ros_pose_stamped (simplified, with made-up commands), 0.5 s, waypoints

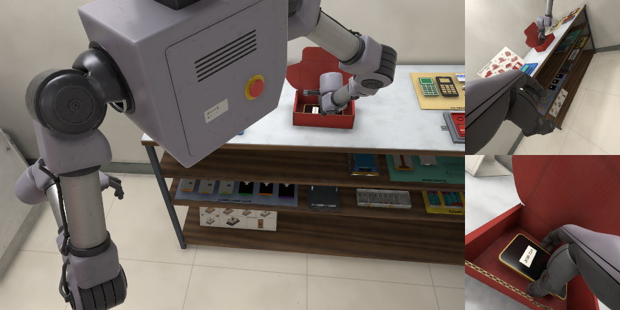R 184 -652 33, 0 0 -100, 59 -80 0, 77, tips 15 0 124, 25 93 125, 5 93 125, -11 40 64, -27 37 58. L 267 200 173, 1 -11 -99, -11 99 -11, 50, tips 15 -15 124, 23 -79 125, 5 -79 125, -11 -40 66, -27 -38 59. Base. Camera -496 321 987, 56 -42 -71, -67 -74 -9
right_pose: {position: {x: 0.1838, y: -0.6516, z: 0.0331}, orientation: {x: 0.950, y: 0.313, z: 0.000, w: 0.000}}
right_gripper: {position: 0.0774}
right_thumb: {thumb_x: 0.0150, thumb_y: 0.0003, thumb_z: 0.1241}
right_index: {index_x: 0.0247, index_y: 0.0925, index_z: 0.1253}
right_middle: {middle_x: 0.0050, middle_y: 0.0927, middle_z: 0.1254}
right_ring: {ring_x: -0.0113, ring_y: 0.0400, ring_z: 0.0642}
right_little: {little_x: -0.0270, little_y: 0.0374, little_z: 0.0576}
left_pose: {position: {x: 0.2671, y: 0.2004, z: 0.1727}, orientation: {x: -0.054, y: 0.997, z: -0.054, w: 0.001}}
left_gripper: {position: 0.0498}
left_thumb: {thumb_x: 0.0150, thumb_y: -0.0145, thumb_z: 0.1243}
left_index: {index_x: 0.0234, index_y: -0.0794, index_z: 0.1254}
left_middle: {middle_x: 0.0050, middle_y: -0.0793, middle_z: 0.1253}
left_ring: {ring_x: -0.0113, ring_y: -0.0397, ring_z: 0.0663}
left_little: {little_x: -0.0270, little_y: -0.0376, little_z: 0.0594}
base: {forward: 0.0000, left: 0.0000, turn_left: 0.000}

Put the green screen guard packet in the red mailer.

right_pose: {position: {x: 0.1877, y: -0.6485, z: 0.0747}, orientation: {x: 0.950, y: 0.313, z: 0.000, w: 0.000}}
right_gripper: {position: 0.0771}
right_thumb: {thumb_x: 0.0152, thumb_y: 0.0002, thumb_z: 0.1241}
right_index: {index_x: 0.0244, index_y: 0.0928, index_z: 0.1253}
right_middle: {middle_x: 0.0050, middle_y: 0.0929, middle_z: 0.1254}
right_ring: {ring_x: -0.0114, ring_y: 0.0402, ring_z: 0.0660}
right_little: {little_x: -0.0271, little_y: 0.0377, little_z: 0.0593}
left_pose: {position: {x: 0.2671, y: 0.2004, z: 0.1728}, orientation: {x: -0.054, y: 0.997, z: -0.054, w: 0.001}}
left_gripper: {position: 0.0500}
left_thumb: {thumb_x: 0.0151, thumb_y: -0.0143, thumb_z: 0.1243}
left_index: {index_x: 0.0236, index_y: -0.0796, index_z: 0.1254}
left_ring: {ring_x: -0.0115, ring_y: -0.0405, ring_z: 0.0664}
